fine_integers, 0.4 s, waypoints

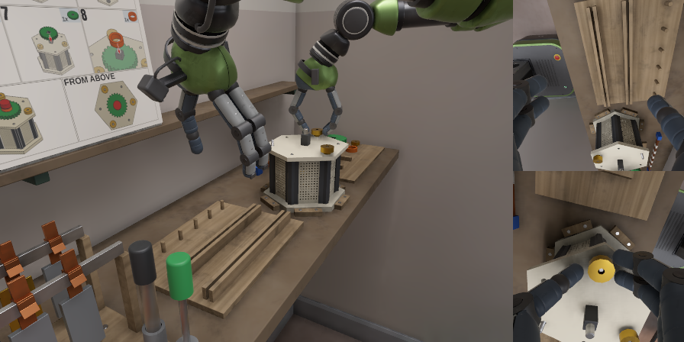R 531 17 142, -2 -1 -100, -93 -37 2, 29, tips 0 -24 145, 12 22 147, -12 23 146. L 475 402 202, -3 -21 -98, 99 -14 0, 99, tips 0 59 146, 12 -58 147, -12 -57 147. Base. Camera 175 740 351, 55 -75 -36, -81 -58 -3
53066,1650,14162,25859,-17488,-186,2915,0,-2366,14524,1152,2230,14673,-1151,2288,14621,47496,40213,20198,22629,19594,-2428,9916,0,5871,14569,1152,-5762,14655,-1151,-5747,14692,0,0,0

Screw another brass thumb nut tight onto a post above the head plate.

53030,1622,14180,25871,-17467,-188,2083,0,-1966,14524,1151,1730,14673,-1151,1888,14621,47513,40235,20258,22631,19596,-2426,9966,0,5895,14566,1152,-5797,14651,-1152,-5766,14678,38,-20,-5
